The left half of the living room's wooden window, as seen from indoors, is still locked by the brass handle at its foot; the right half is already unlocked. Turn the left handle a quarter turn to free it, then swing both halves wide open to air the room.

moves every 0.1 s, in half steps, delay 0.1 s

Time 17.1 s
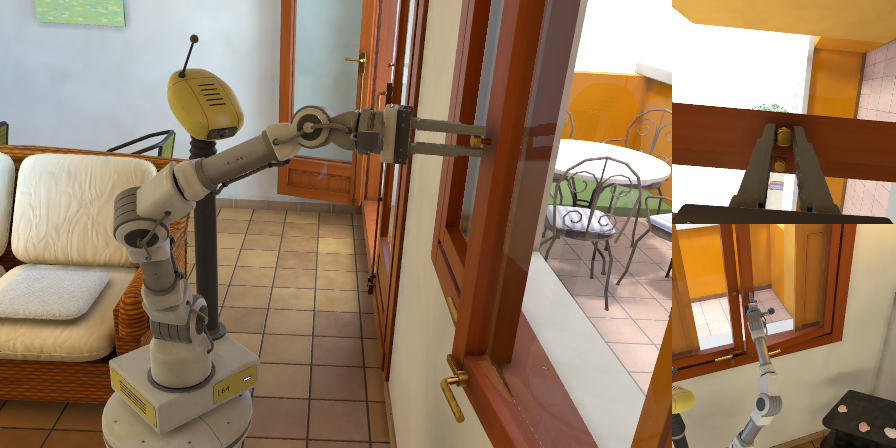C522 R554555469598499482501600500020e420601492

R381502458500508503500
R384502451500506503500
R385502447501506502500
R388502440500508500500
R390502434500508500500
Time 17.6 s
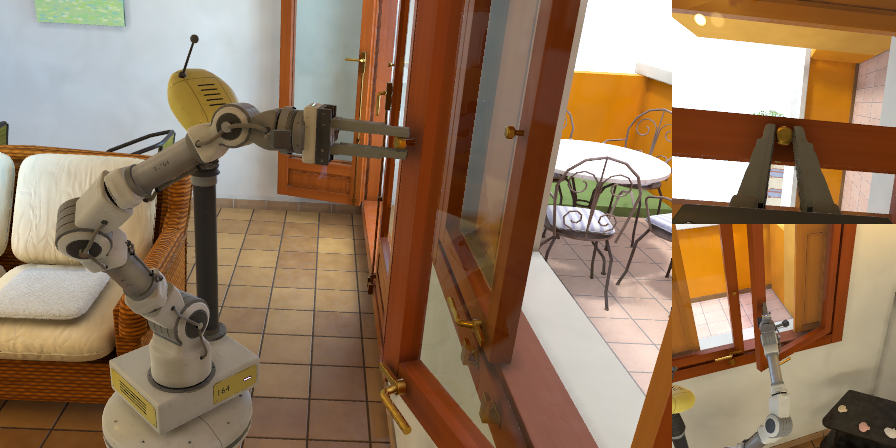C522 R525555460597500477500600500020e397608489

R393502428500508500500
R395502424501508502500
R399502416503508500500
R401502412502508499500e473540475
R406502406500508500500
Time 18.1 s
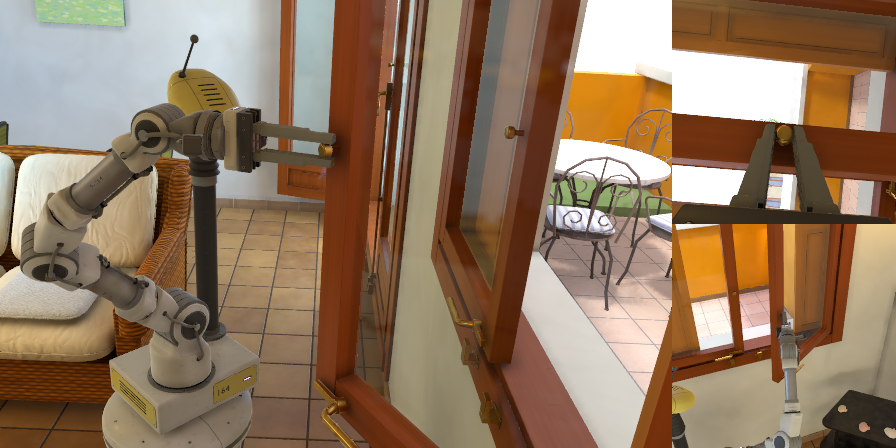C522 R499555445596500472500600500020e384617486

R413502405500508500500
R424502409
R436502415502506499500
R457502435
R474502454500506500500
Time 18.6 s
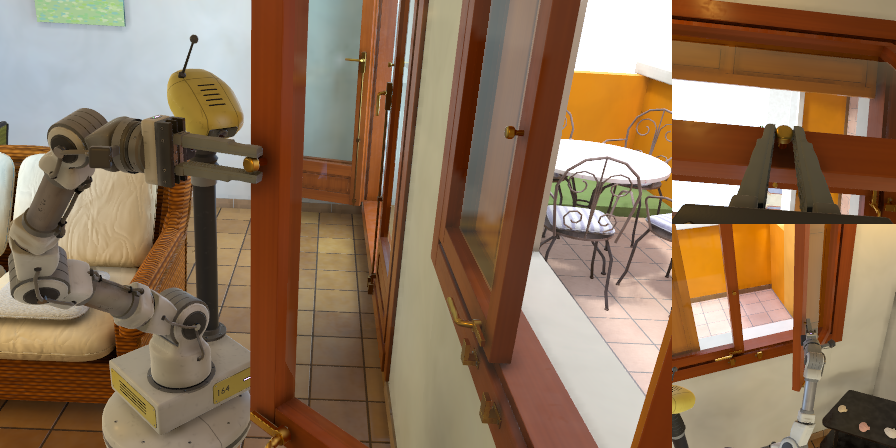C522 R478555425595500469500600500020e382624480

R489502473
hold
hold
hold
R504502495500500500524
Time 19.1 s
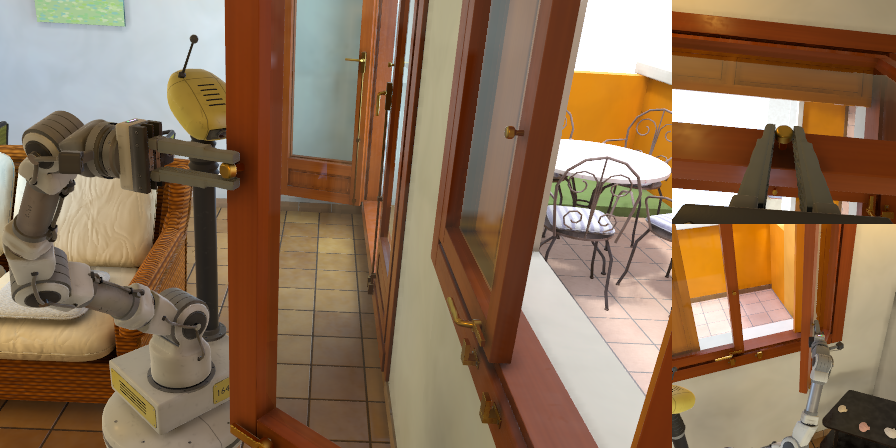C522 R474555419594500467500600500020e382625479

R499502498
R480502510501502502500
R458500530501506502500
R448500553501510502500
R457502572502516503500
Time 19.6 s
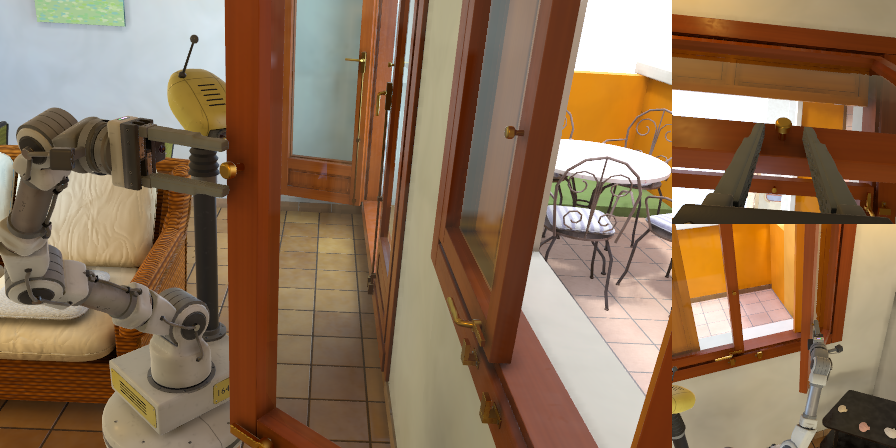C522 R469556423593501464499600500044e379625482

R478504586504520505500e438480584
R506506589503524508500e456464593
R535508577506526508500
R558508561506528508500
R575510528505526506500
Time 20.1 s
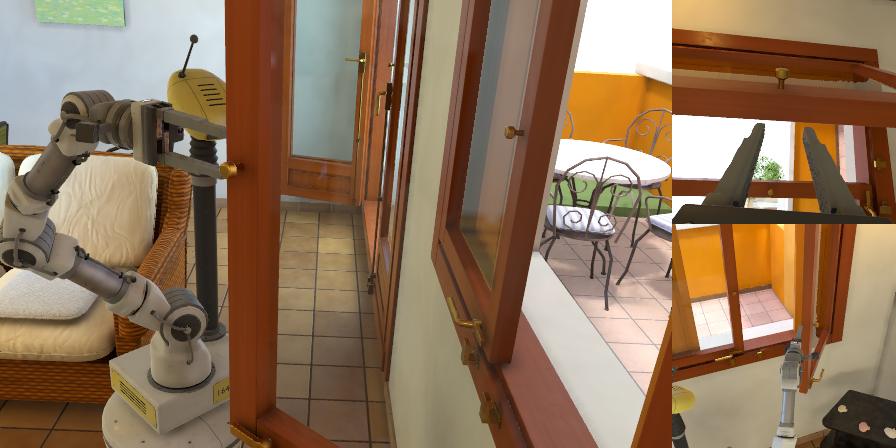C522 R469557442585506447495600504044e366619502

R581512493504522505500
R568510457504516502500
R542506440
R506510439500506500500
R477516447500506500500
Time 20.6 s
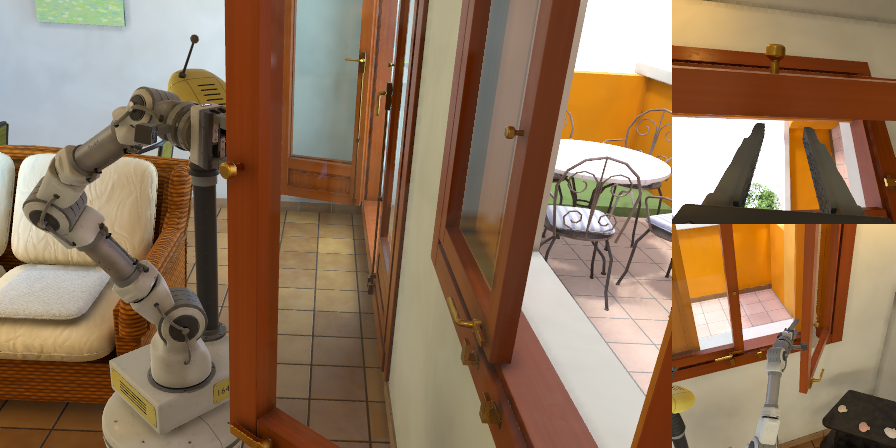C522 R484559436576510436493599508044e377605512

R460518455497508500500
R450522445499510498500e479518489
R443528433500512500500
R439530421500512500500
R433532408499514498500
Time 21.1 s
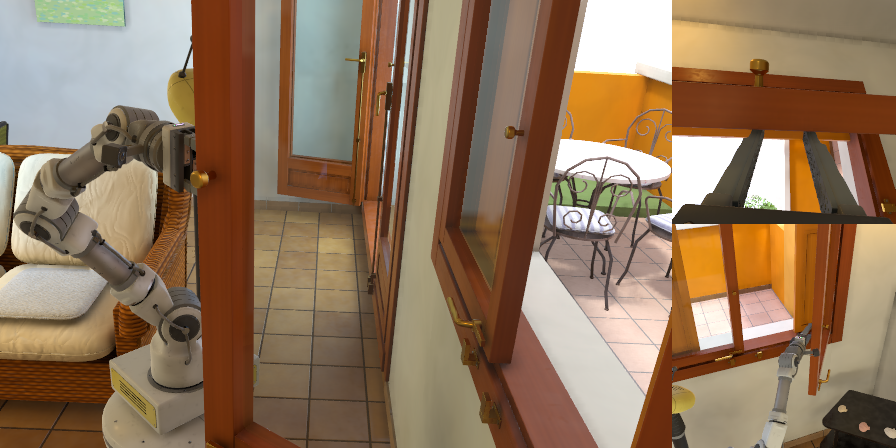C522 R474564423572509431494600507045e374609509

R429536396499516498500
R432534390499516498500
R438530388499516498500
R443526385499516498500
R449524385499518498500
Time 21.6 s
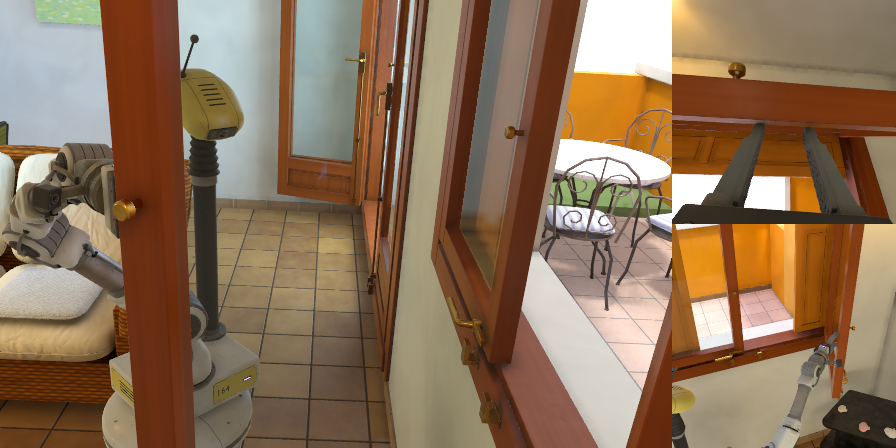C522 R458571398564506423497600505044e372614503

R457520396499516498500e520516451
R467516409499512498500e523516452
R475510423499510498500e525514458
R481508436498510501500
R487502454498508501500
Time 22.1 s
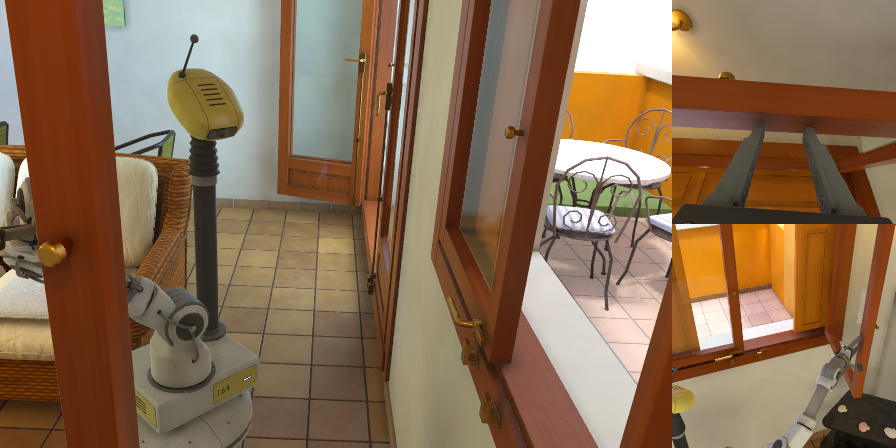C522 R449575375555505417498600505044e377618491

R493502468
R496500482499502498500
hold
hold
hold
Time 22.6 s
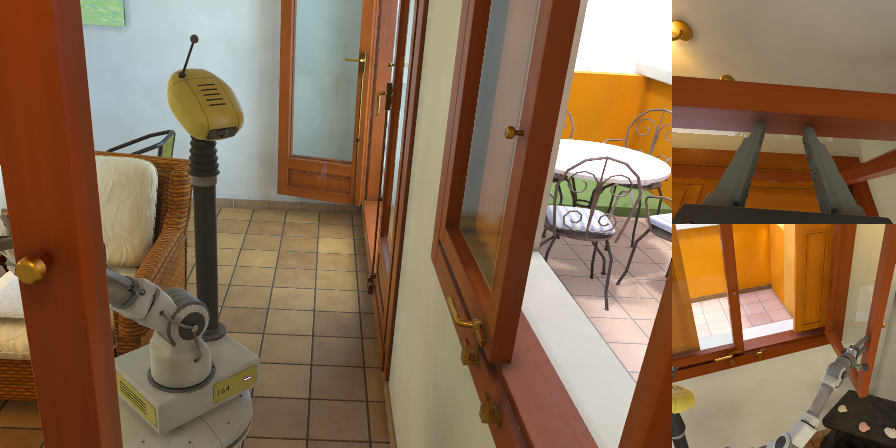C522 R448575370553504415498600504044e380619487

R515496529
R535494561500496500500
R561488597499488498500
R577488612497480500500
R587484622496472498500
R594484624496470498500
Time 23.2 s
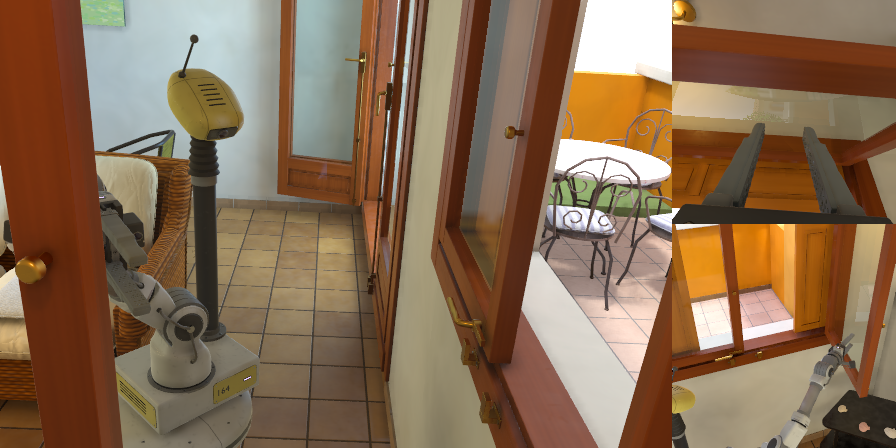C522 R458574385558503419499600503044e376614497

R596484620496468498500e488506504
R603482620497466500500
R602482615499466498500
R605480616498466497500
R607480615498466497500
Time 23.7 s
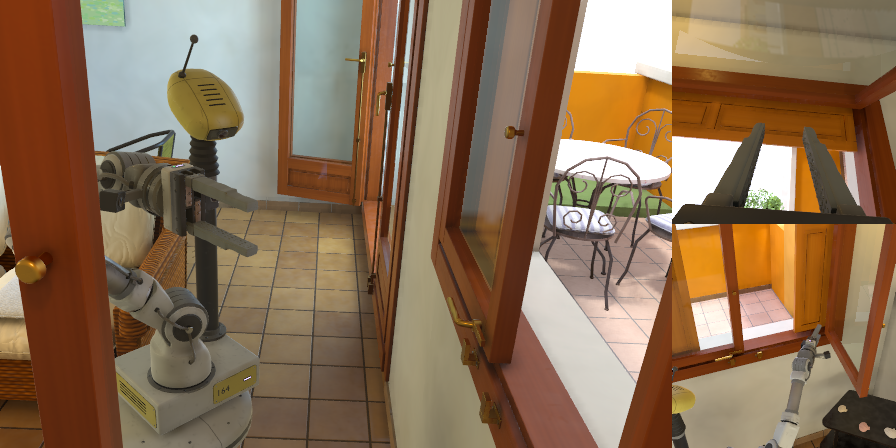C522 R482570415577500436499600500044e374613500

R607480612499464498500
R610480612500464500500
R612480611500466500500e552494459
R610480609499468498500
R611480606500468500500
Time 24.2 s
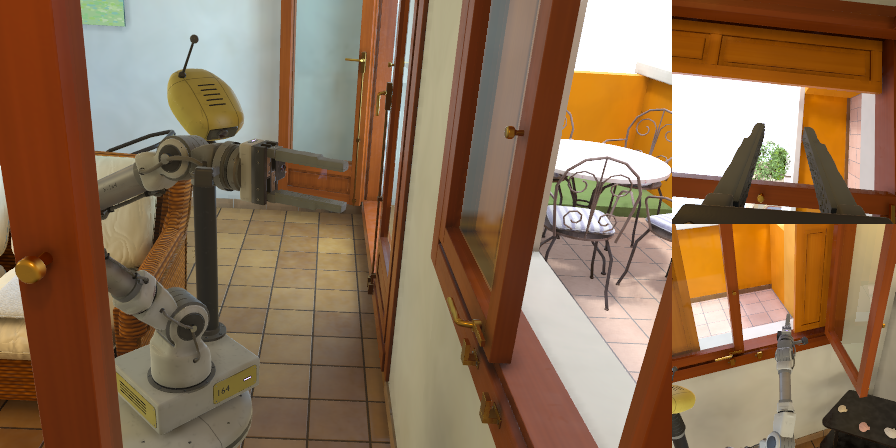C522 R508565442592499461501600499044e383612493

R611480604500470500500
R613480602500472500500
R613480602501472502500
R612480598501474502500
R611480594501476502500
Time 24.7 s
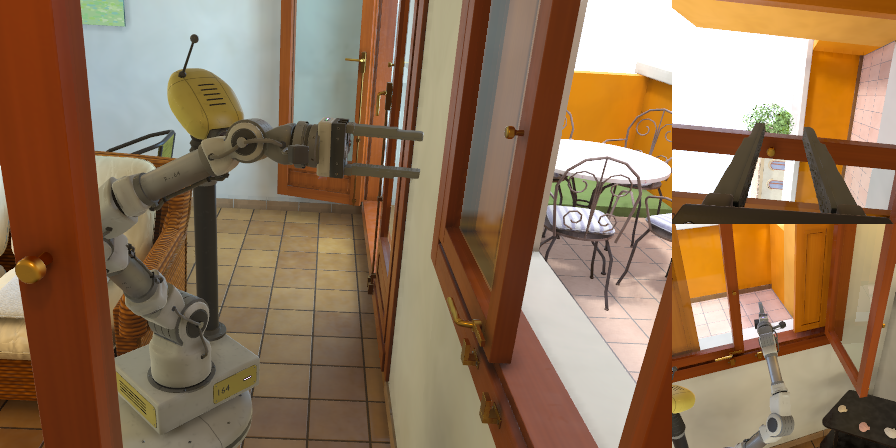C522 R536560467599499484501600499044e402607487

R604480589500480500500
R582484570500484500500e585492502
R557490547500490500500e561498503
R527494522e531500501
R510498510
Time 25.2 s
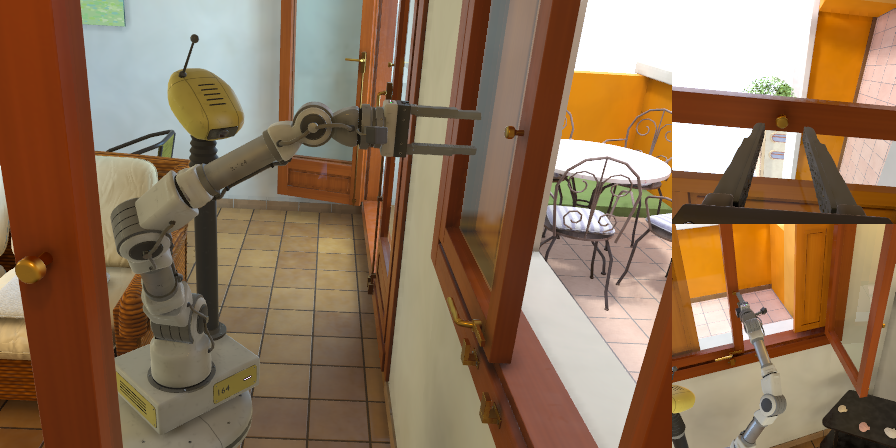C522 R558556486600500500500600500044e424604487

hold
hold
hold
R524500499
R547500499
